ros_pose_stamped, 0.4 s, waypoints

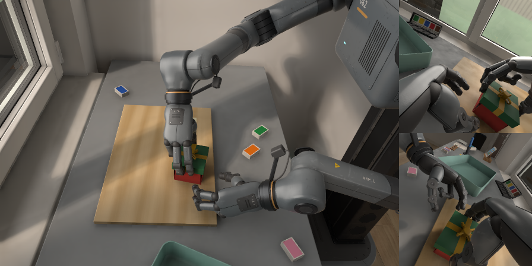R 544 165 71, -20 3 -98, 21 98 -2, 74, tips 17 1 123, 28 92 125, 6 92 125, -13 41 61. L 494 239 56, 42 -74 -52, -83 -55 12, 57, tips 17 -10 124, 27 -84 125, 6 -83 124, -13 -40 67. Base. Camera 570 688 653, -6 -72 -69, -100 3 6
right_pose: {position: {x: 0.5441, y: 0.1648, z: 0.0710}, orientation: {x: -0.106, y: -0.989, z: -0.002, w: 0.100}}
right_gripper: {position: 0.0740}
right_thumb: {thumb_x: 0.0169, thumb_y: 0.0015, thumb_z: 0.1229}
right_index: {index_x: 0.0277, index_y: 0.0920, index_z: 0.1247}
right_middle: {middle_x: 0.0056, middle_y: 0.0919, middle_z: 0.1249}
right_ring: {ring_x: -0.0133, ring_y: 0.0415, ring_z: 0.0612}
left_pose: {position: {x: 0.4941, y: 0.2386, z: 0.0557}, orientation: {x: 0.782, y: -0.387, z: 0.405, w: 0.274}}
left_gripper: {position: 0.0567}
left_thumb: {thumb_x: 0.0167, thumb_y: -0.0102, thumb_z: 0.1238}
left_index: {index_x: 0.0269, index_y: -0.0835, index_z: 0.1251}
left_middle: {middle_x: 0.0056, middle_y: -0.0833, middle_z: 0.1245}
left_ring: {ring_x: -0.0131, ring_y: -0.0400, ring_z: 0.0672}
base: {forward: 0.0000, left: 0.0000, turn_left: 0.000}

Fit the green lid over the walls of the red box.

right_pose: {position: {x: 0.5439, y: 0.1647, z: 0.0693}, orientation: {x: -0.106, y: -0.989, z: -0.001, w: 0.100}}
right_gripper: {position: 0.0786}
right_thumb: {thumb_x: 0.0167, thumb_y: -0.0013, thumb_z: 0.1230}
right_index: {index_x: 0.0277, index_y: 0.0949, index_z: 0.1245}
right_middle: {middle_x: 0.0056, middle_y: 0.0947, middle_z: 0.1249}
right_ring: {ring_x: -0.0132, ring_y: 0.0415, ring_z: 0.0611}
left_pose: {position: {x: 0.4944, y: 0.2388, z: 0.0555}, orientation: {x: 0.782, y: -0.387, z: 0.405, w: 0.274}}
left_gripper: {position: 0.0565}
left_thumb: {thumb_x: 0.0168, thumb_y: -0.0103, thumb_z: 0.1238}
left_index: {index_x: 0.0268, index_y: -0.0827, index_z: 0.1254}
left_middle: {middle_x: 0.0056, middle_y: -0.0829, middle_z: 0.1245}
left_ring: {ring_x: -0.0131, ring_y: -0.0400, ring_z: 0.0674}
